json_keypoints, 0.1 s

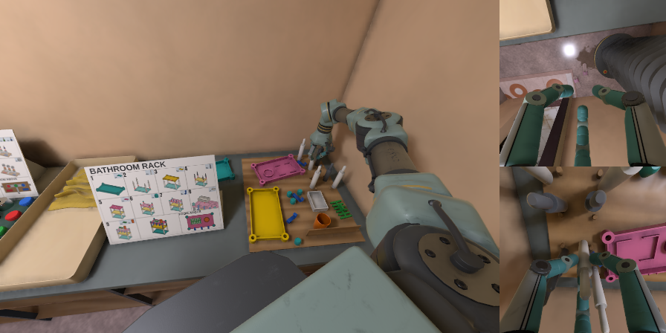R 510 -624 100, 0 0 -100, 76 65 0, 22, tips 0 -16 147, 17 10 146, -17 10 146. L 299 324 361, 0 0 -100, 0 -100 0, 34, tips 0 25 146, 21 -12 147, -21 -12 147. Base. Head -28 45. Camera 97 -39 674, 62 -33 -71, -47 -88 0
{"right": {"points": [510.1, -623.6, 220.3, 494.5, -637.2, 100.3, 526.0, -610.0, 100.3], "thumb": [0.0, -16.2, 146.6], "index": [17.4, 10.1, 146.3], "middle": [-17.4, 10.1, 146.2]}, "left": {"points": [299.5, 324.3, 481.0, 299.2, 297.3, 361.0, 299.2, 351.1, 361.0], "thumb": [0.0, 25.1, 146.5], "index": [21.4, -12.5, 146.7], "middle": [-21.5, -12.5, 146.7]}, "base": [0.0, 0.0, 0.000], "head": [-0.493, 0.787]}

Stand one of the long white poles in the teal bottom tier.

{"right": {"points": [510.0, -623.5, 220.3, 501.2, -631.3, 100.3, 519.2, -615.8, 100.3], "thumb": [0.0, -11.2, 146.6], "index": [13.3, 8.1, 146.3], "middle": [-14.3, 8.6, 146.2]}, "left": {"thumb": [0.0, 24.7, 146.6], "index": [21.8, -12.2, 147.1], "middle": [-21.8, -12.2, 147.1]}, "base": [0.1, 0.1, 0.000]}
